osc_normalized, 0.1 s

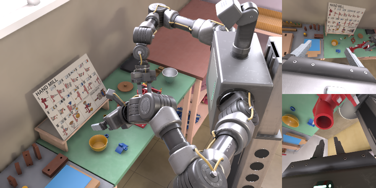R 413 -92 906, -15 53 -84, -89 -43 -12, 32. L 511 272 1116, 60 -45 -66, -60 -80 0, 110. Base. Camera 318 1047 1908, 8 -75 -65, -99 -10 0

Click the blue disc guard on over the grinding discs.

[0.037, 0.085, -0.064, -0.067, -0.040, 0.074, 0.41, 0.000, 0.000, 0.000, 0.000, 0.000, 0.000, -1.00, 0.000, 0.000, 0.000]
